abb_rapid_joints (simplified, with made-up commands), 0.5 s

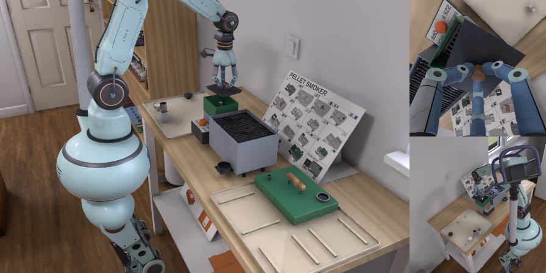R joints -3 15 106 0 56 -6, 452 23 234, -1 0 -100, 99 16 -1, 15, tips 0 -14 146, 13 8 146, -14 9 146. Torso joints 321. Base. Camera -185 -1200 786, 36 79 -50, 91 -41 -1
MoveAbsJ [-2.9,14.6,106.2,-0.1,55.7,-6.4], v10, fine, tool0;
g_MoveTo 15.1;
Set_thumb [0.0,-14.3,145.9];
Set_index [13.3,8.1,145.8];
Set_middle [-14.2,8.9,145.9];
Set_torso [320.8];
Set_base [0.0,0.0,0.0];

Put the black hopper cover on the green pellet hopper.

MoveAbsJ [0.8,14.2,107.5,0.1,55.0,-0.9], v80, fine, tool0;
g_MoveTo 0.2;
Set_thumb [0.0,6.0,133.9];
Set_index [-11.0,-5.9,128.5];
Set_middle [9.9,-6.3,128.5];
Set_base [0.1,-0.1,0.0];
